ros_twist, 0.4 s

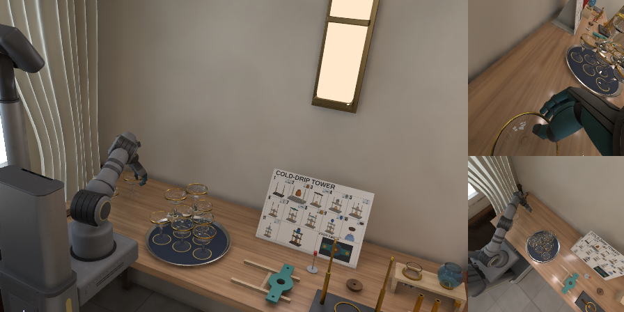R 581 217 98, 29 35 -89, -11 -92 -39, 20, tips 12 23 104, 17 56 105, 3 56 105. Base. Camera -781 -857 977, 84 37 -39, 43 -90 8

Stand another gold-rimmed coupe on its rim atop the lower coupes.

twist: {linear: {x: -0.002, y: -0.002, z: -0.001}, angular: {x: 0.00, y: 0.00, z: 0.00}}
gripper: {position: 0.019}
thumb: {thumb_x: 0.000, thumb_y: 0.004, thumb_z: 0.000}
index: {index_x: 0.000, index_y: -0.003, index_z: 0.000}
middle: {middle_x: 0.001, middle_y: -0.004, middle_z: 0.000}
cmd_vel: {linear: {x: 0.000, y: 0.000}, angular: {z: 0.000}}
